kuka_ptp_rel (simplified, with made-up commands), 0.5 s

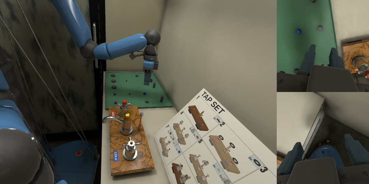R joints 43 -5 121 0 -102 0, 344 -463 133, 18 -16 -97, -68 -73 -1, 94. L joints -10 19 97 0 -113 -3, 538 137 155, 4 -2 -100, -23 -97 1, 32. Torso joints 792. Base. Camera 433 -507 511, 8 83 -56, 99 -2 11

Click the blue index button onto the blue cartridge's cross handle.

L: PTP_REL {A1 10.19, A2 0.85, A3 -7.88, A4 -0.25, A5 4.52, A6 -4.84}
